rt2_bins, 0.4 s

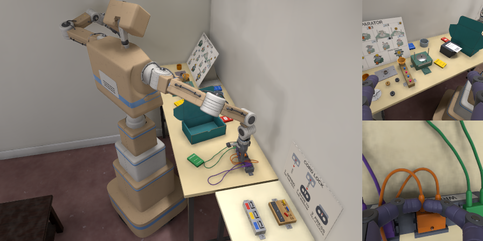R 261 -619 29, 7 15 -99, 56 81 17, 1, tips 0 -10 130, 0 8 130. L 284 420 395, 47 -75 -46, -82 -57 8, 126, tips 0 75 146, 0 -74 147. Base. Camera -646 -1243 1159, 49 60 -63, 76 -65 -3

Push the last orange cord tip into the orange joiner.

0 133 125 128 128 128 128 255 128 130 126 128 126 126 128 128 128 128 128 128 0 128 128 128 128 128 128 128 128 128
